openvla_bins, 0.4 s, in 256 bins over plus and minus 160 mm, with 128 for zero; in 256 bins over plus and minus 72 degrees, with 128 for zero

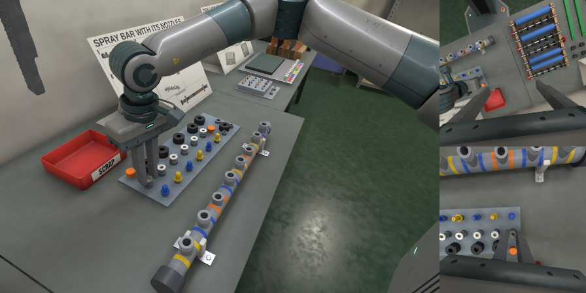R -167 68 582, -10 78 61, -63 43 -65, 19. L -273 -49 264, -10 78 61, -63 43 -65, 128. Base. Camera 470, 10 -78 -61

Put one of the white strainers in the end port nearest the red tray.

140 104 92 128 128 128 0 128 128 128 128 128 128 255 128 128 128
